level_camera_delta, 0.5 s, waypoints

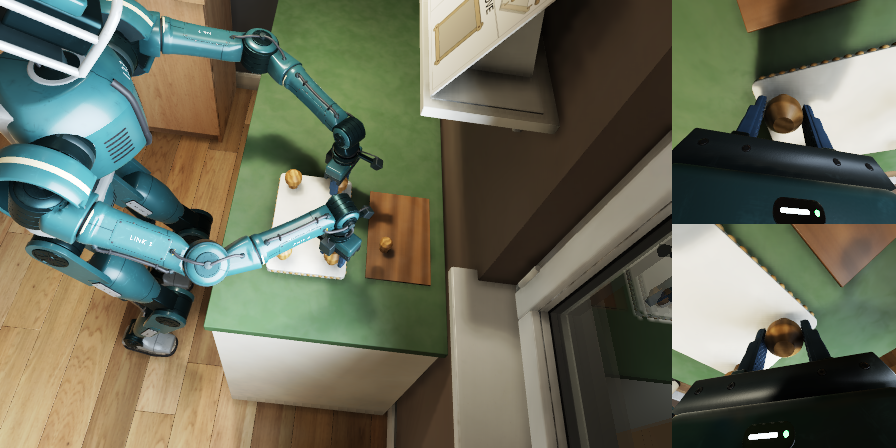R 114 1115 586, 1 100 1, 77 0 -64, 46. L 130 1116 804, 0 100 -1, -51 -1 -86, 49. Base. Camera 1165, 9 85 52, 99 -11 0

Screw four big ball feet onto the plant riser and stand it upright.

R500502500498376499510 L500501500500381502508 B500500500
